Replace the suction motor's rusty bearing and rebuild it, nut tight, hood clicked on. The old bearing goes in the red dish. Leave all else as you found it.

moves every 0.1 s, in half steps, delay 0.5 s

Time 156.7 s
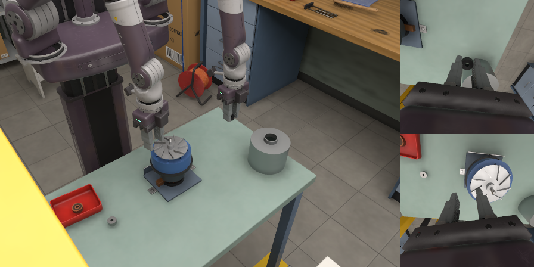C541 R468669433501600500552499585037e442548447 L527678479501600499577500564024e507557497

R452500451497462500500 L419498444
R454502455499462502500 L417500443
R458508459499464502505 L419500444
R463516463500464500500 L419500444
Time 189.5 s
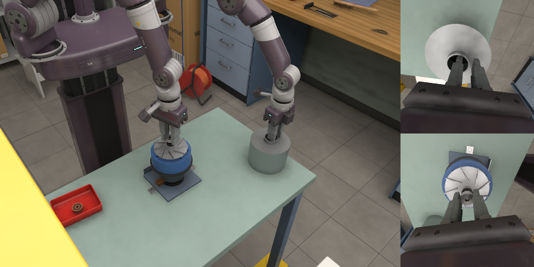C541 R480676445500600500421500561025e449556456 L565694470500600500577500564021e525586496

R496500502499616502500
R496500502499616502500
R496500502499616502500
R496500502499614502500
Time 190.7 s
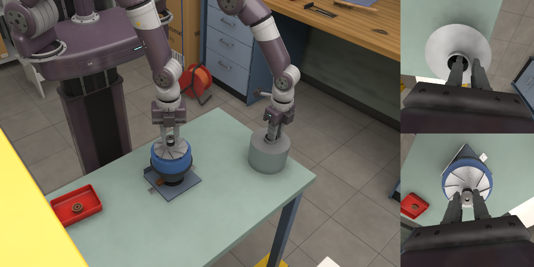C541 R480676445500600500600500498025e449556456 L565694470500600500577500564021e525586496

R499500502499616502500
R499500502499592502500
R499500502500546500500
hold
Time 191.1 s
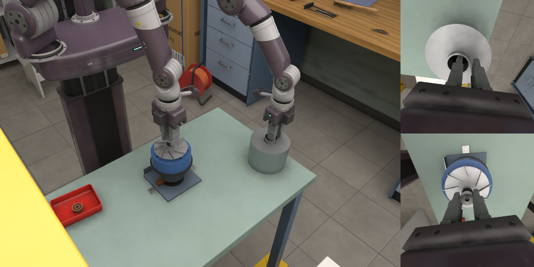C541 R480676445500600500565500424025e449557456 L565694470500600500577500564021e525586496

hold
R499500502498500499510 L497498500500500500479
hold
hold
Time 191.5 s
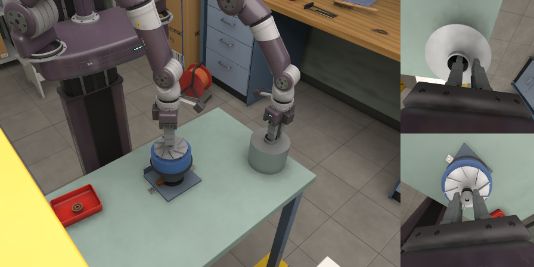C541 R480676445499600500494500400025e449557456 L565694470500600500577500564021e525586496

R497498500
R497498500500476500500 L497482500
R497498500500432500500 L497456500
R497498500500400500500 L499426502
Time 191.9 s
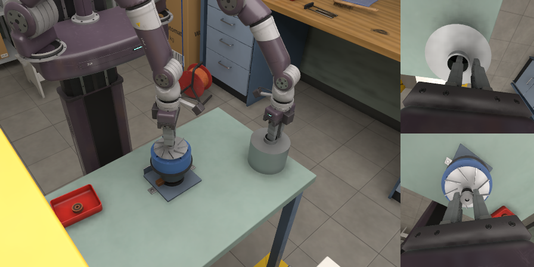C541 R480676445499600500488500401027e449557456 L565694470500600500577500564020e525586496

R496496499501390498500 L496404502
R496496502503390500500 L492394503
R497498500500388500500 L484394507
R497500500500388500500 L470400517
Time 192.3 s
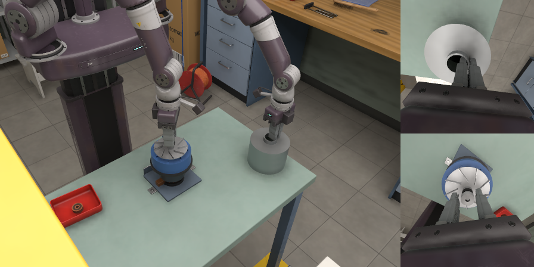C541 R480676445500600500494500400035e449557456 L565693470500600500577500564008e525585496

R497498500500388500500 L452410525
R497498500501390498500 L437422533
R497498500501390498500 L427436540
R496498502500388500500 L417450545
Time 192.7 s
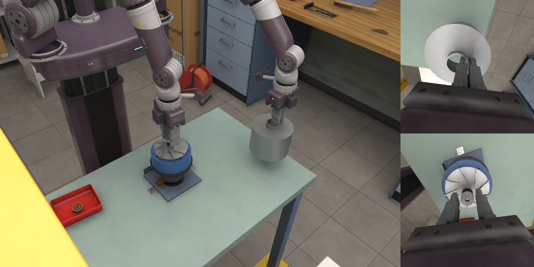C541 R480676445500600500564500423035e449556456 L564676470500600500577500564008e522570498

R497498500500388500500 L412462548
R497498500502388501500 L410468550
R497498500502388501500 L410470550
R497498500501388498500 L419474546
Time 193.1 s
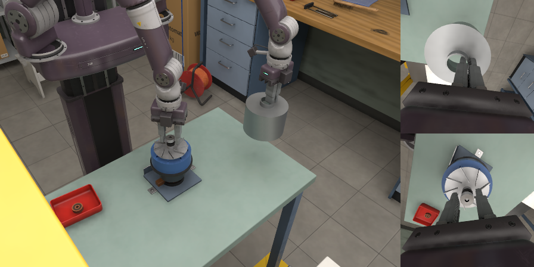C541 R480676445500600499600500493035e449556456 L556657475501600500577500564008e513552503

R497498500501388498500 L435478536
R497498500500414500500 L456486523
R498500499500456500500 L478492510
hold
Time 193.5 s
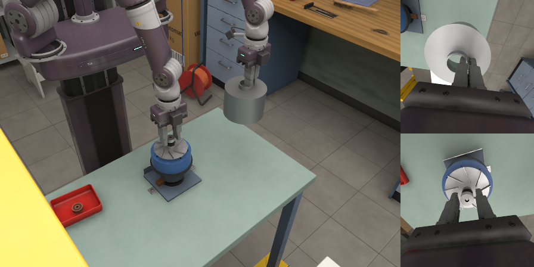C541 R480676445500600500574500567035e449557456 L539649485501600499577500564008e502538510

hold
hold
R496498502498500499464
hold
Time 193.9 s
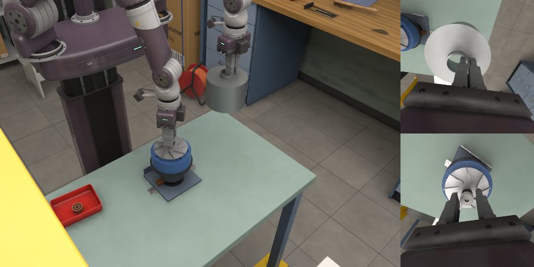C541 R480676445500600500509500600035e449557456 L526645492501600500577500564008e492531515

hold
hold
R496498502500524500500
R497498503500564500500
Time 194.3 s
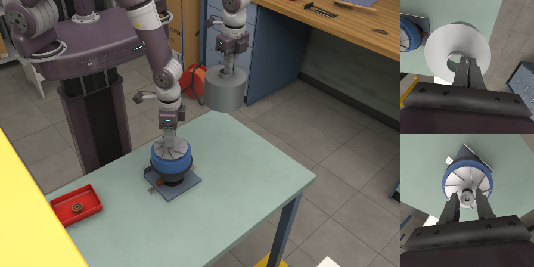C541 R480676445500600500503500600035e449557455 L525645492500600500577500564008e492531515

R497498503500594500500
R497498503500604500500
R497498503500606500500
R497498503499606502500
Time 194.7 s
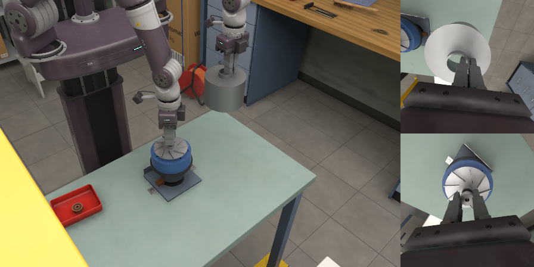C541 R480676445501600500505500600025e449557456 L525645492500600500577500564008e492531516

R497498503499606502500
R497498503500606500500
R497498503500594500500
R497498503500570500500
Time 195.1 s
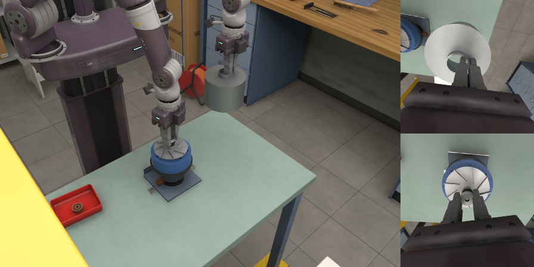C541 R480676445501600500565500576025e449557456 L525645492500600500577500564008e492531516

R497498503500554500500
R497498503500548500500
R497498503500548500500
R497498503500548500500
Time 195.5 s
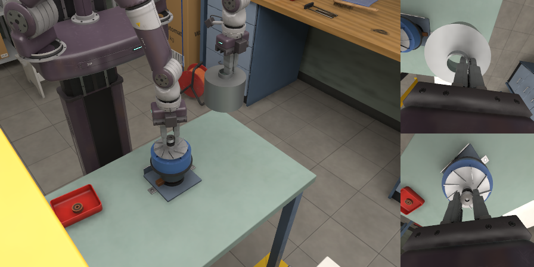C541 R480676445500600500598500520025e449557456 L525645492500600500577500564008e492531516

R497498503500548500500
R497498503500548500500
R497498503500542500500
R497498503500530500500
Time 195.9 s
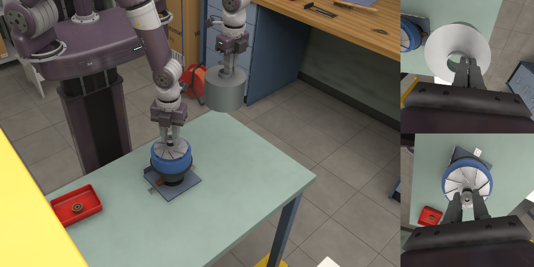C541 R480676445500600500596500472025e449557456 L525645492500600500577500564008e492531516

R497498500500496500500
R497498500
hold
hold
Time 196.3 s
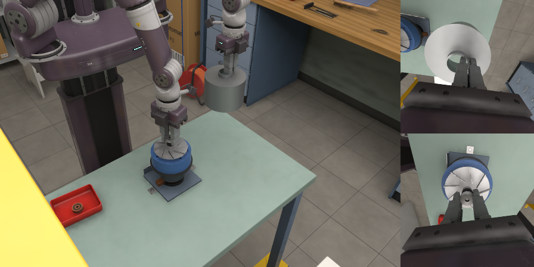C541 R480676445500600500582500442025e449557456 L525645492500600500577500564008e492531516

hold
R497498500500500500515
R497494500
R494476500
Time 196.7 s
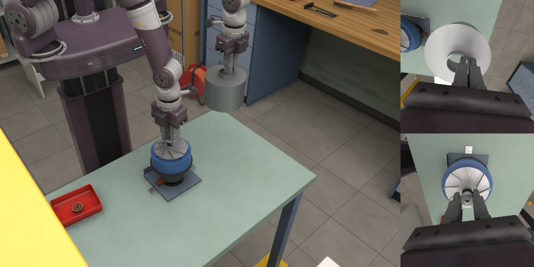C541 R480676445500600500581500441025e449557456 L525645492500600500577500564008e492531516

R490458497501498498503
R481462489500490500500
R470480483500480500506 L493496496
R455494475500470500500 L474496475
R445498466500464500506 L454496453
